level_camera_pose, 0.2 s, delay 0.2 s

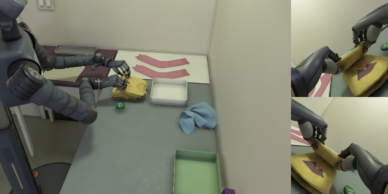R -122 953 1359, 71 69 17, 67 -73 17, 3, tips 15 37 126, 22 55 127, 3 55 127, -13 48 122, -27 49 109. L -108 953 1463, 64 69 -34, -61 72 33, 3, tips 16 -37 125, 22 -55 127, 4 -54 128, -13 -48 122, -28 -49 110. Base. Camera 1042, 1 60 80, 100 -1 0
R469738590571569517567427517003t500500500i500500500m500500500r500500500l500500500 L473738616564569466439572533003t500500500i500500500m500500500r500500500l500500500 B500500500

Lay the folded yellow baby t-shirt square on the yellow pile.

R467741590573566517564425517000t501519493i498489496m501493497r500499500l500501500 L471740616567565465443576532000t501480493i498512496m501509495
